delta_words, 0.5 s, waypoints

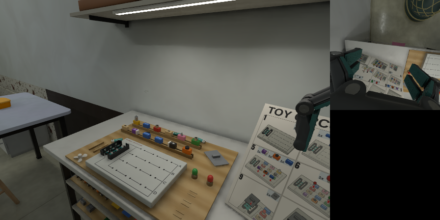R 218 112 144, 0 100 0, -71 0 70, 112. Camera 1213, 0 35 94, 100 -1 0

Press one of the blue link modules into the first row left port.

R left 11 away 33 ccw 2
